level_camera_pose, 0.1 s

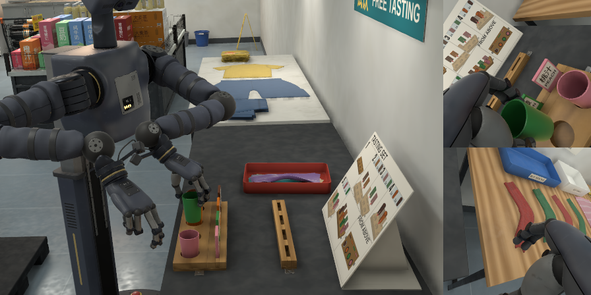R -202 592 1049, -1 100 -1, 77 0 -64, 73, tips 15 2 125, 24 91 125, 6 91 125, -9 40 66, -21 39 60. L -106 644 1328, 14 99 7, -89 10 45, 45, tips 16 -14 124, 24 -74 125, 6 -73 125, -10 -42 56, -22 -42 51. Base. Camera 785, -1 35 94, 100 4 0
R449648512499600499577500436073t500500500i500500500m500500500r500500500l500500500 L473661582514599507411510545045t500500500i500500500m500500500r500500500l500500500 B500500500

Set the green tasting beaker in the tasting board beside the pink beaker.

R449648512500600499577500436074m500501500r500501499 L472665582514599507411510545030t501487498i499506499m500507498r500501501l501500500
